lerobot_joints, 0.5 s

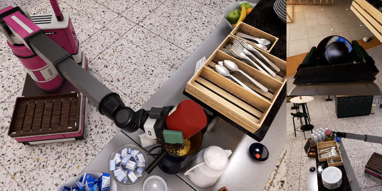R joints -38 102 280 301 110 -31 59, 868 833 384, 34 87 35, -83 45 -32, 91. Camera 1108 695 950, -53 5 -85, 10 99 0
{"j1.pos": -37.8, "j2.pos": 102.4, "j3.pos": 280.3, "j4.pos": 301.3, "j5.pos": 110.0, "j6.pos": -30.6, "j7.pos": 59.2, "grip.pos": 97}

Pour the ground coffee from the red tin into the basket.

{"j1.pos": -37.7, "j2.pos": 104.3, "j3.pos": 284.5, "j4.pos": 305.4, "j5.pos": 87.1, "j6.pos": -31.8, "j7.pos": 75.0, "grip.pos": 87}
